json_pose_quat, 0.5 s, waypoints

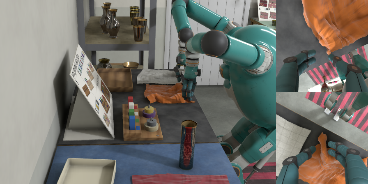R 361 -27 47, 1 0 -100, -59 81 0, 31, tips 0 -25 146, 12 24 147, -12 24 146. L 342 166 46, 0 1 -100, -43 -90 -1, 32, tips 0 25 145, 12 -24 147, -12 -24 146. Base. Camera 525 1621 661, 4 -92 -38, -100 -4 1
{"right": {"position": [0.361, -0.027, 0.047], "rotation": [0.004, -0.311, 0.950, 0.001], "gripper": 0.031, "thumb": [0.000, -0.025, 0.146], "index": [0.012, 0.024, 0.147], "middle": [-0.012, 0.024, 0.146]}, "left": {"position": [0.342, 0.166, 0.046], "rotation": [0.004, -0.975, 0.222, 0.000], "gripper": 0.032, "thumb": [0.000, 0.025, 0.145], "index": [0.012, -0.024, 0.147], "middle": [-0.012, -0.024, 0.146]}, "base": [0.000, 0.000, 0.000]}

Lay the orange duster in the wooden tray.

{"right": {"position": [0.375, -0.024, 0.065], "rotation": [0.003, -0.163, 0.987, 0.010], "index": [0.012, 0.023, 0.147], "middle": [-0.012, 0.023, 0.146]}, "left": {"position": [0.368, 0.162, 0.066], "rotation": [0.021, -0.930, 0.368, -0.005], "index": [0.012, -0.024, 0.146], "middle": [-0.012, -0.023, 0.146]}}
